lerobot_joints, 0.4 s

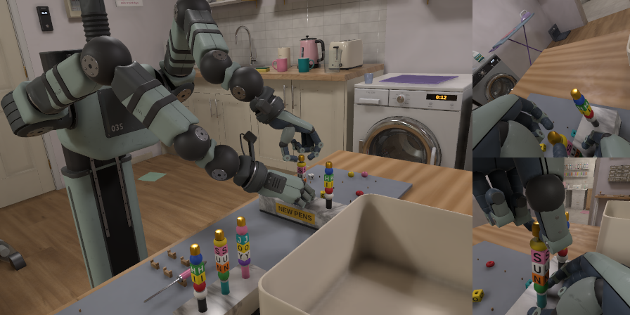R joints 117 -12 13 79 -24 13 32, 604 105 66, -5 74 -67, 100 8 1, 18, tips 13 18 104, 13 60 105, 5 37 62, -8 34 56. L joints 137 -14 24 85 46 -23 59, 606 111 142, 21 -14 -97, -53 -85 1, 12, tips 14 -22 90, 14 -57 92, 5 -36 62, -8 -34 55. Torso joints 642. Base. Camera 1003 -509 410, -65 69 -32, 74 67 -8
{"right_j1.pos": 117.2, "right_j2.pos": -11.7, "right_j3.pos": 12.9, "right_j4.pos": 79.2, "right_j5.pos": -24.3, "right_j6.pos": 12.5, "right_j7.pos": 31.5, "right_grip.pos": 22, "right_thumb_x.pos": 12.7, "right_thumb_y.pos": 18.1, "right_thumb_z.pos": 104.4, "right_index_x.pos": 13.0, "right_index_y.pos": 60.0, "right_index_z.pos": 105.3, "right_middle_x.pos": 5.3, "right_middle_y.pos": 36.6, "right_middle_z.pos": 62.3, "right_ring_x.pos": -8.4, "right_ring_y.pos": 33.5, "right_ring_z.pos": 55.7, "left_j1.pos": 137.2, "left_j2.pos": -13.7, "left_j3.pos": 24.0, "left_j4.pos": 84.8, "left_j5.pos": 46.0, "left_j6.pos": -22.5, "left_j7.pos": 59.2, "left_grip.pos": 15, "left_thumb_x.pos": 14.3, "left_thumb_y.pos": -21.8, "left_thumb_z.pos": 90.2, "left_index_x.pos": 14.3, "left_index_y.pos": -56.5, "left_index_z.pos": 92.1, "left_middle_x.pos": 5.5, "left_middle_y.pos": -36.3, "left_middle_z.pos": 62.1, "left_ring_x.pos": -8.3, "left_ring_y.pos": -33.7, "left_ring_z.pos": 55.2, "t1.pos": 642.4, "forward.pos": 0.0, "left.pos": 0.0, "turn_left.pos": 0.0}

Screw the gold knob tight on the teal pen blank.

{"right_j1.pos": 117.2, "right_j2.pos": -11.7, "right_j3.pos": 12.9, "right_j4.pos": 79.2, "right_j5.pos": -24.3, "right_j6.pos": 12.6, "right_j7.pos": 31.5, "right_grip.pos": 9, "right_thumb_x.pos": 12.8, "right_thumb_y.pos": 25.4, "right_thumb_z.pos": 104.4, "right_index_x.pos": 13.1, "right_index_y.pos": 51.7, "right_index_z.pos": 105.4, "right_middle_x.pos": 5.2, "right_middle_y.pos": 37.1, "right_middle_z.pos": 62.7, "right_ring_x.pos": -8.4, "right_ring_y.pos": 33.5, "right_ring_z.pos": 56.0, "left_j1.pos": 137.2, "left_j2.pos": -13.7, "left_j3.pos": 23.9, "left_j4.pos": 84.8, "left_j5.pos": 46.0, "left_j6.pos": -22.5, "left_j7.pos": 59.2, "left_grip.pos": 15, "left_thumb_x.pos": 14.3, "left_thumb_y.pos": -21.5, "left_thumb_z.pos": 90.2, "left_index_x.pos": 14.2, "left_index_y.pos": -55.6, "left_index_z.pos": 91.5, "left_middle_x.pos": 5.5, "left_middle_y.pos": -36.3, "left_middle_z.pos": 62.2, "left_ring_x.pos": -8.4, "left_ring_y.pos": -33.6, "left_ring_z.pos": 54.4, "t1.pos": 642.4, "forward.pos": 0.0, "left.pos": 0.0, "turn_left.pos": 0.0}
